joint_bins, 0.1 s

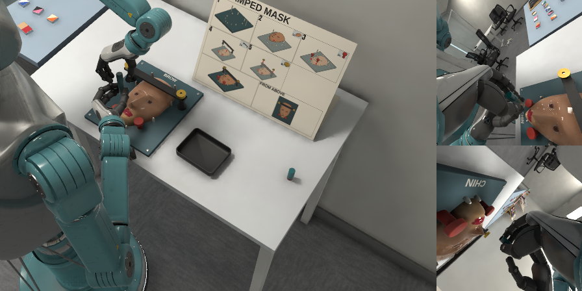R joints -3 21 -44 128 29 -27 -111, 353 41 120, 92 37 -9, -38 92 -13, 9, tips 15 35 123, 24 59 125, 6 60 124. L joints 108 0 -116 82 -51 100 23, 362 51 159, -11 -4 -99, 67 -75 -4, 31, tips 15 -24 124, 24 -70 125, 6 -70 126. Torso joints 349. Base. Camera -46 -733 1154, 38 38 -84, 72 -69 2

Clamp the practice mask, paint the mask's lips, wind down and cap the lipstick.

128 128 128 128 128 128 128 0 128 128 128 128 128 128 128 128 128 130 129 130 128 130 130 128 84 128 128 128 128 128 128 128 128 128 128 128 128 128
